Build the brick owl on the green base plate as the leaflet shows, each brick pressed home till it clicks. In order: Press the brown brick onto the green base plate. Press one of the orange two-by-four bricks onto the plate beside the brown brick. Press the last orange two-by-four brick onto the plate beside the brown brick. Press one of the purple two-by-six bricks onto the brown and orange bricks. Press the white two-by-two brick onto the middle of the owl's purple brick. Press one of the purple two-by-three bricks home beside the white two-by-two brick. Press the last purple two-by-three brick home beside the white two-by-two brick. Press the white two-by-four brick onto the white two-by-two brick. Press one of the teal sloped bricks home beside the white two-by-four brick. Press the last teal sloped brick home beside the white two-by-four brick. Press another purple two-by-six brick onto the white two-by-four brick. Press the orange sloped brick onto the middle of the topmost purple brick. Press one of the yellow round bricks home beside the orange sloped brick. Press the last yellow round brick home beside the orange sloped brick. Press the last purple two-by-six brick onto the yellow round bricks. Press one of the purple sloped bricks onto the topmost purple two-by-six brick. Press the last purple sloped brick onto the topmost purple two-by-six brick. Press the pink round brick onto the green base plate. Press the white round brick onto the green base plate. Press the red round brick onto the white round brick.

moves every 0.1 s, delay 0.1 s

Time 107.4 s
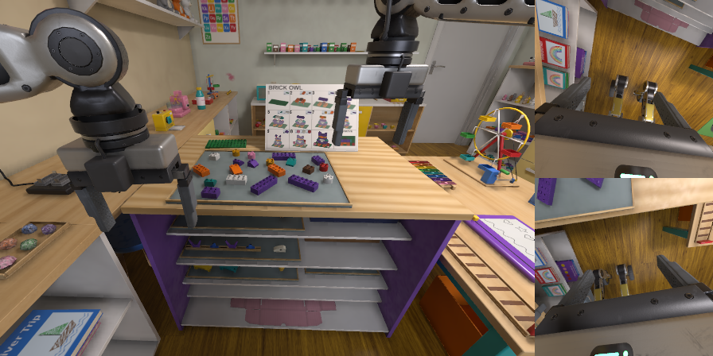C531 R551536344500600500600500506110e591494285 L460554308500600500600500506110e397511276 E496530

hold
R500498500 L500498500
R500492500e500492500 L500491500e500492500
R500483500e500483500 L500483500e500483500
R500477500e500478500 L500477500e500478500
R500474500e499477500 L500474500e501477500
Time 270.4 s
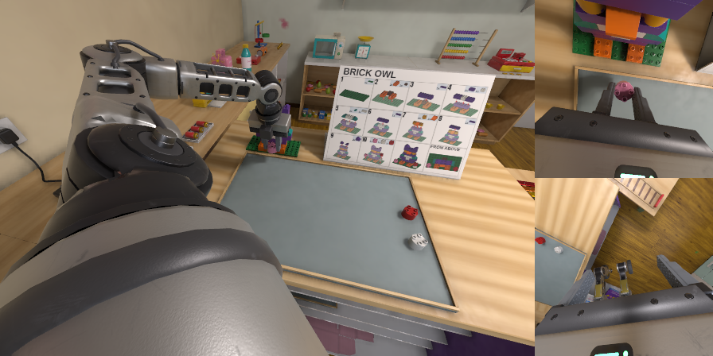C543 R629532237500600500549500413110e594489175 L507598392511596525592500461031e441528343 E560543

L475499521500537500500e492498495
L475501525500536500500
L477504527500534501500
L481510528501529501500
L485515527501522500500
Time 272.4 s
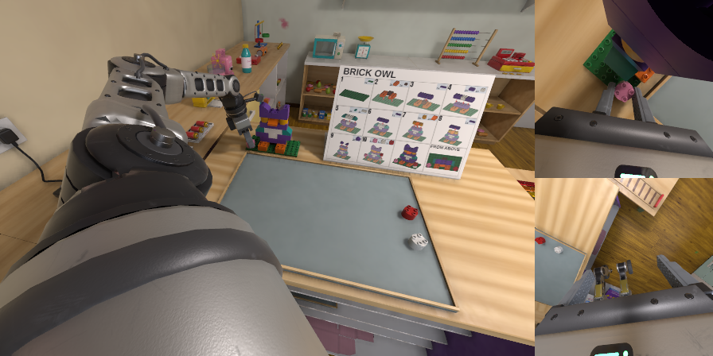C543 R629532237500600500549500413110e594489175 L490609413526596508527500404031e447534347 E560543

L502510499
L501510500
hold
L501504499
L501501499
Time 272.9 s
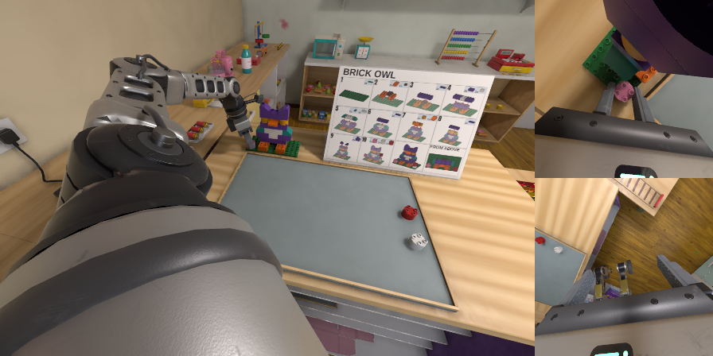C543 R629532237500600500549500413110e594489175 L490610414527596508527500404031e447534347 E560543

hold
hold
L500501500499500500513
L500501500
hold
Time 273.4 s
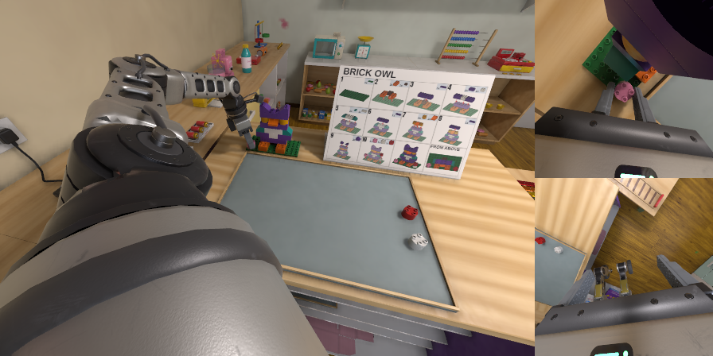C543 R629532237500600500549500413110e594489175 L490610413527596507528500404044e447534347 E560543

hold
L500498500
L500491500
L501484496
L508480481500498500500
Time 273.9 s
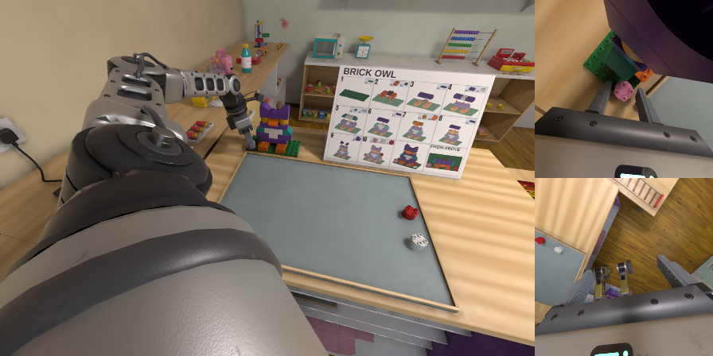C543 R629531237500600500549500413110e594489175 L490607413526596507527500404044e447534346 E560543

L515480465500495500500
L520486452500492500500
L523494445500491500500
L528498444500490500500e487490490
L533499447499488499500
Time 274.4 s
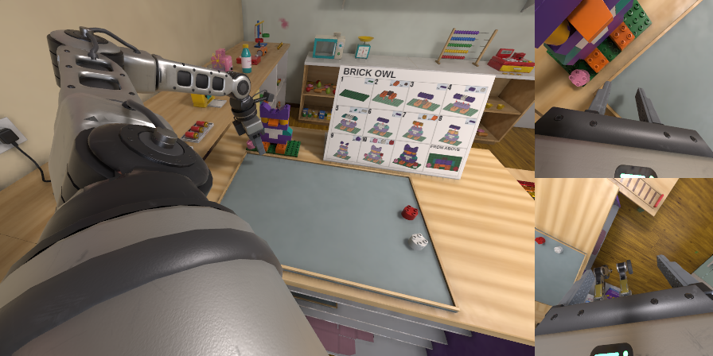C543 R629532237500600500549500413110e594489175 L500600390525596511539501408044e435524340 E560543

L539499451499486499500
L542500454499485500500
L544500456499484500500
L546499458500484500500
L547499460500483500500
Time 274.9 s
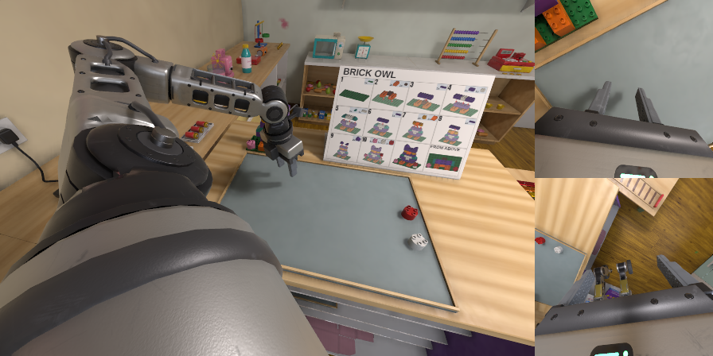C543 R629532237500600500549500413110e594489175 L521600364521596517562500422044e439527342 E560543

L548499462499483500500
L549499463499483500500e556530517
L550499463500483499500e563529511
L550498464501484499500e568527504
L550499463500485500500
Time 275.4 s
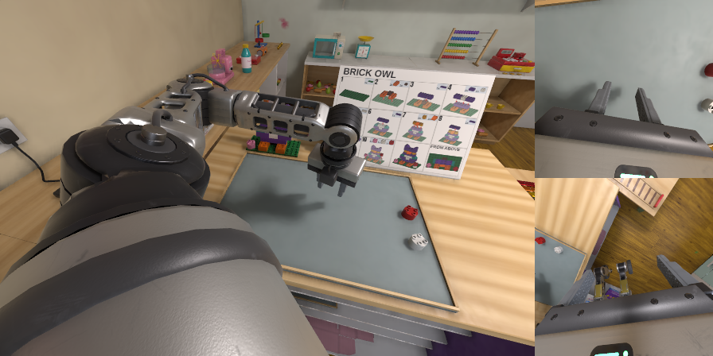C543 R629532237500600500549500413110e594489175 L548599343515596523584500445044e467544351 E560543

L551499464500486500500
L551499464500487500500
L550500463500488500500
L550500464500489499500e560507473
L545504468500491499500e551501473
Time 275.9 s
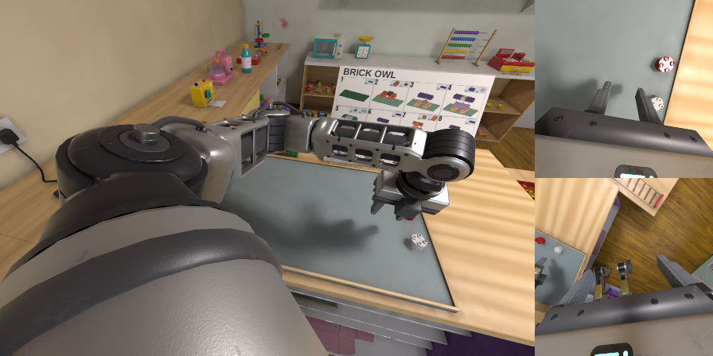C543 R629532237500600500549500413110e594489175 L576599323508596526595501468044e505554344 E560543

L537507474500494499500e539503474
L524510483500497499500e524504481
L513511492499498499500
L505507498
hold
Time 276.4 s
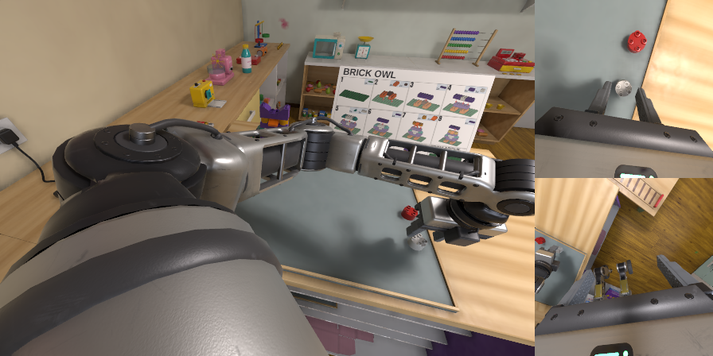C543 R629532237500600500549500413110e594489175 L590603313506596527597500477044e523556332 E560543

L500500500500501500500
hold
L500501500
L500508500
L500516500
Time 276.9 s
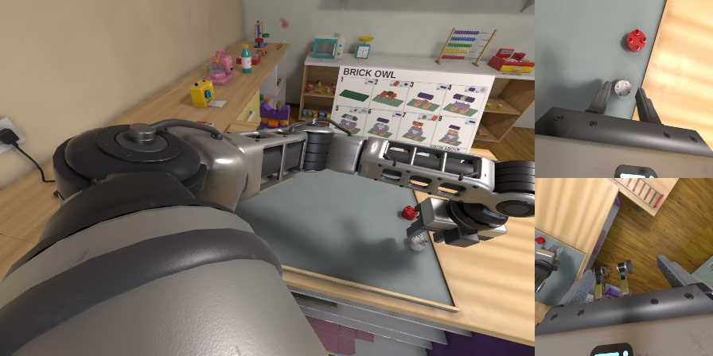C543 R629532237500600500549500413110e594489175 L590603313506596527597500477044e523556332 E560543

L500516500
L500511500
hold
hold
hold
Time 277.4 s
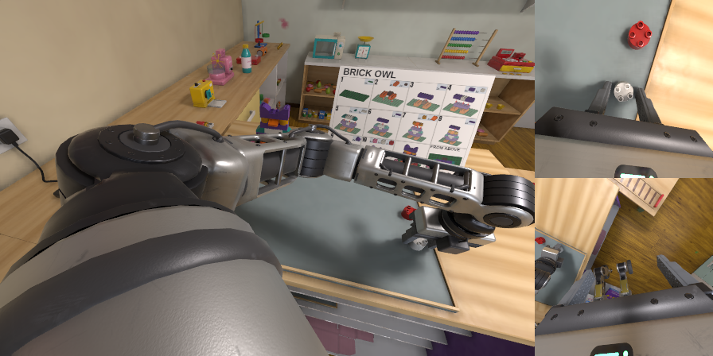C543 R629532237500600500549500413110e594489175 L590609312506596527597500477044e523559331 E560543

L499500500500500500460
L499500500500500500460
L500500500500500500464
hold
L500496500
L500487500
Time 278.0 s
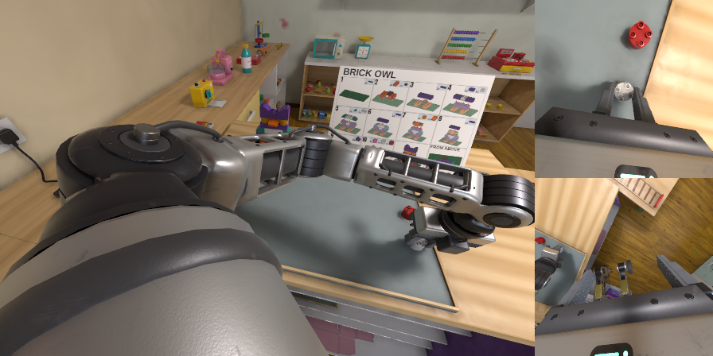C543 R629532237500600500549500413110e594489175 L590609312506596527597500477031e523559331 E560543

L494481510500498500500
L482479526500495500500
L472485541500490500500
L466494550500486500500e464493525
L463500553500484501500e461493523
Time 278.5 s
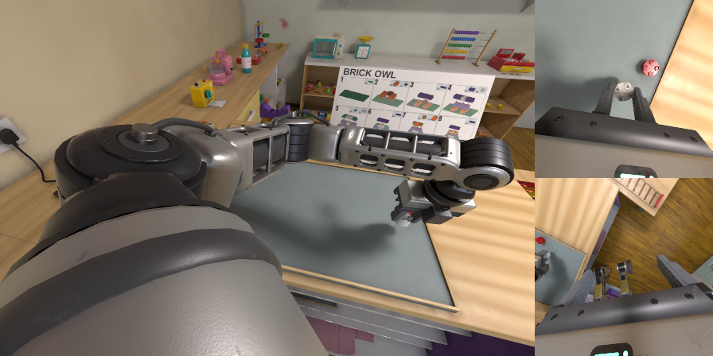C543 R629532237500600500549500413110e594489175 L581600326504596527599500487031e515556338 E560543

L463501553500482501500e462495518
L463502553500480500500e464496514
L463503553500479500500e465494512
L463503552500479500500e467492510
L463502552500479500500
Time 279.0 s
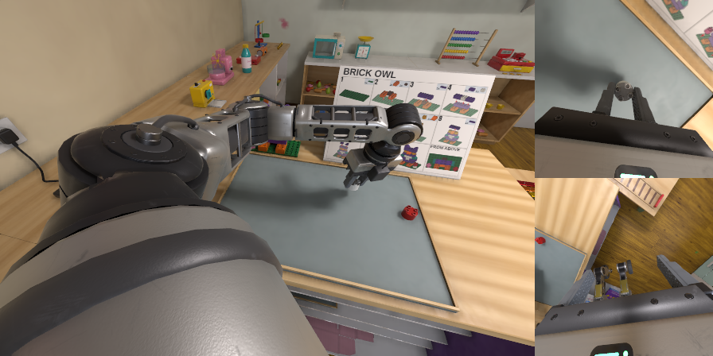C543 R629532237500600500549500413110e594489175 L561601355494596526597500524031e495553348 E560543

L463502552500479500500
L464502552500480500500
L464502553501481501500
L463502553501482501500
L465503549501485500500
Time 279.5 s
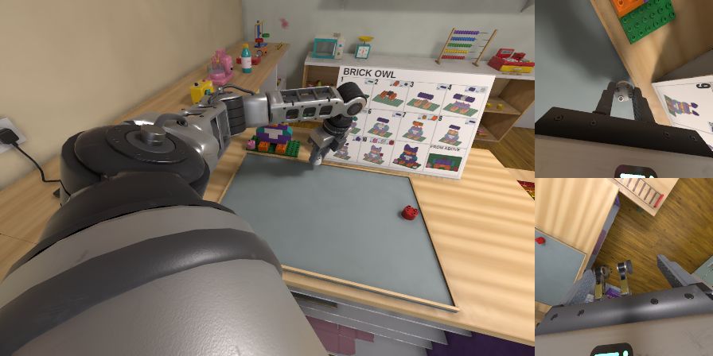C543 R629532237500600500549500413110e594489175 L541603384484596522581501558031e482549351 E560543

L469504544501488500500
L477504534501492500500
L486505522500496500500
L493504511500498500500
L498502504
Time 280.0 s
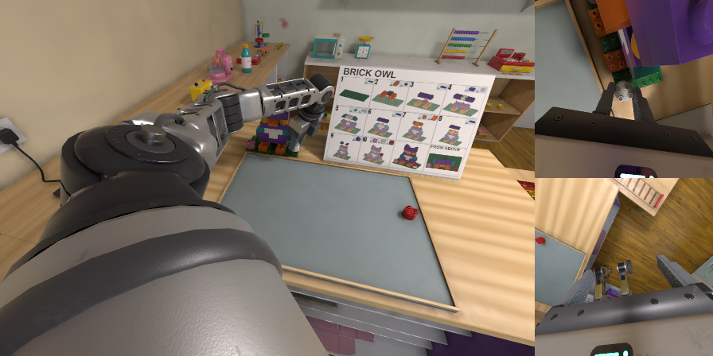C543 R629532237500600500549500413110e594489175 L528605403480596518570501571031e480548351 E560543

hold
hold
L502506498
L503511497e502500500
L500510500
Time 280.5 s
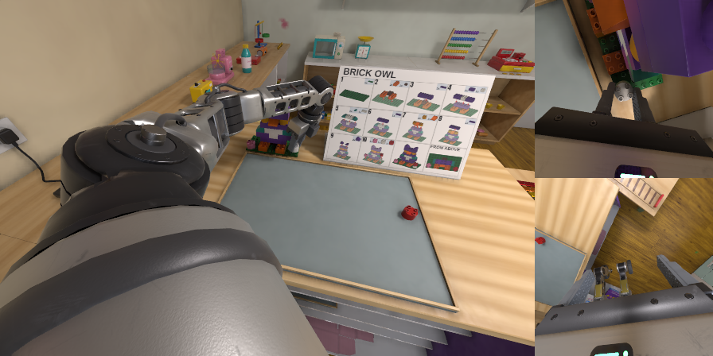C543 R629532237500600500549500413110e594489175 L528607403480596519570500572031e481549351 E560543

L498504503
L498502500
L500501498
L501501499
L501502502
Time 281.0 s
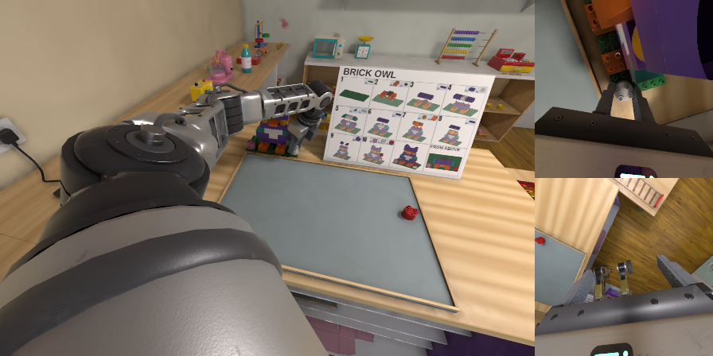C543 R629532237500600500549500413110e594489175 L528609403480596519570500572031e481549351 E560543

L500506502
L499510502
L499510501
L499507501500501500500
L500505501
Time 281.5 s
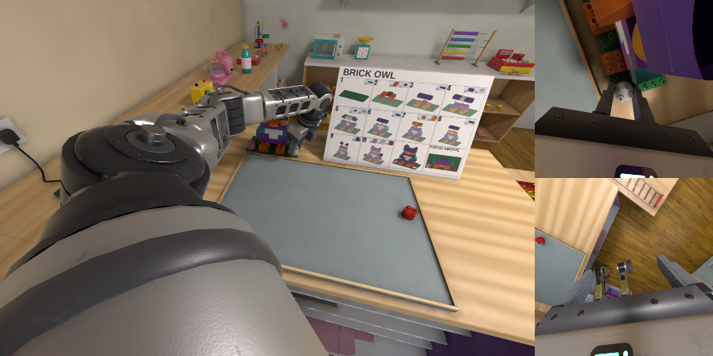C543 R629532237500600500549500413110e594489175 L528610404480596519570500572031e482549351 E560543

L500502500
L500501500
hold
hold
L500501500500500500513
hold
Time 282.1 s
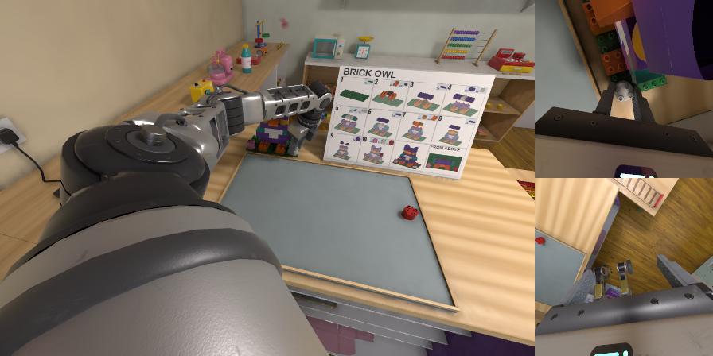C543 R629532237500600500549500413110e594489175 L528610404480596519570500571031e481549351 E560543

hold
hold
L500495500
L500486500
L509480492
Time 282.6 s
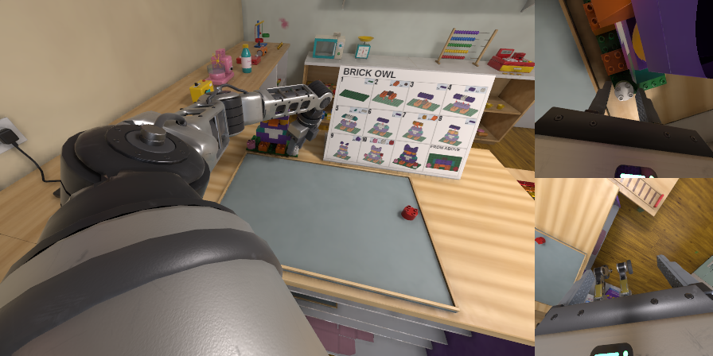C543 R629532237500600500549500413110e594489175 L528608403480596519570500571044e481549351 E560543

L524480477500502500500
L536485464500503500500
L542493457500504500500
L545499454500504500500
L546500453500505500500e530506494
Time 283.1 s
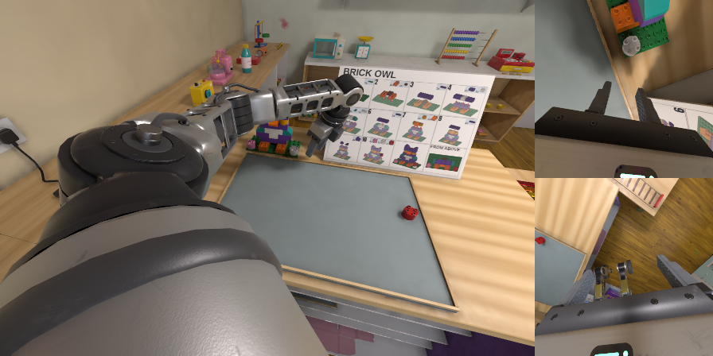C543 R629532237500600500549500413110e594489175 L545601387482596520573500568044e486549351 E560543

L546500453500505500500e533504492
L545500453500505500500e537503490
L545501453499506500500
L546500453499506500500
L546501453500505500500
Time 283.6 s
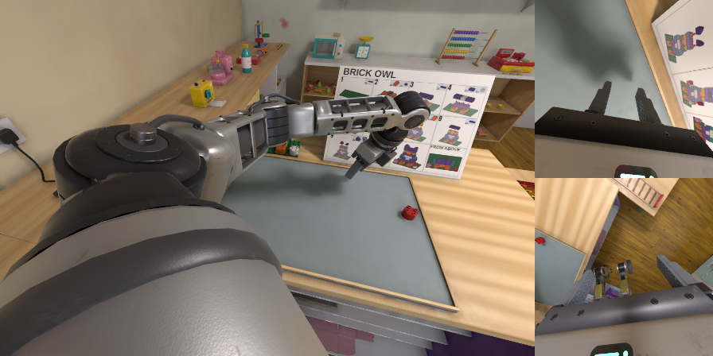C543 R629532237500600500549500413110e594489175 L569601361484596522580500560044e504552345 E560543

L546500454500505500500
L543501457500504500500
L538502461500503500500
L529503470500503500500
L518505480
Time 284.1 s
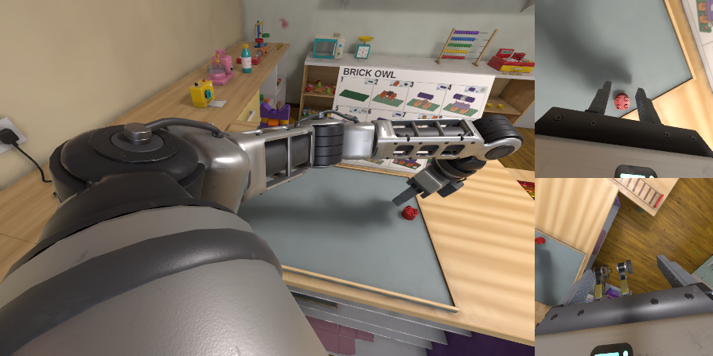C543 R629532237500600500549500413110e594489175 L592601337485596523584501554044e527553330 E560543

L510505490
hold
hold
hold
hold
L500509500e499501500
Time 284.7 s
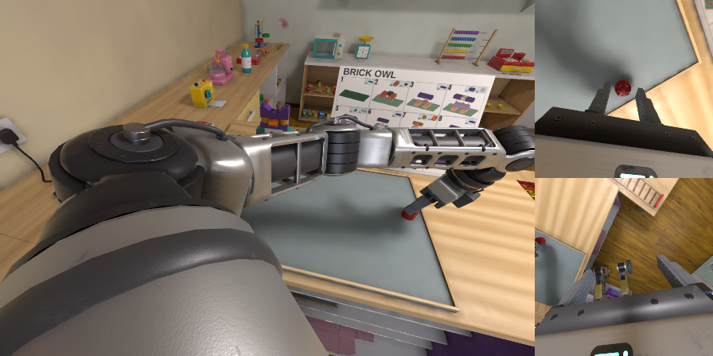C543 R629532237500600500549500413110e594489175 L596603333485596523585500553044e532553325 E560543

L500517499e499504499
L500516500
L500510500
L500505500
hold
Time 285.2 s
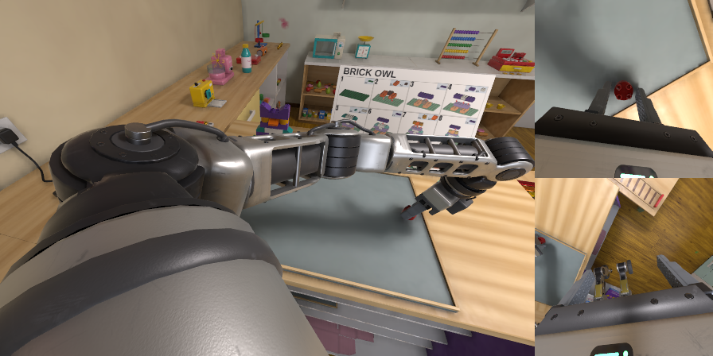C543 R629531237500600500549500413110e594489175 L596609333485596523585501553044e532554324 E560543

hold
hold
L500499500500500500460
L500500500500500500460
L500500500500500500467
hold
